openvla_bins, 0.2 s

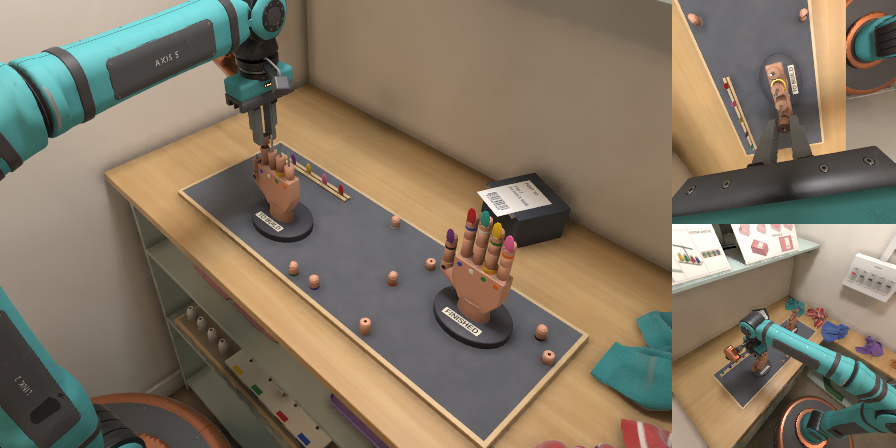R -127 -159 1032, 0 76 65, -72 45 -53, 17. Camera 1604, 0 -75 -66

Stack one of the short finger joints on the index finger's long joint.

128 129 129 128 128 128 0
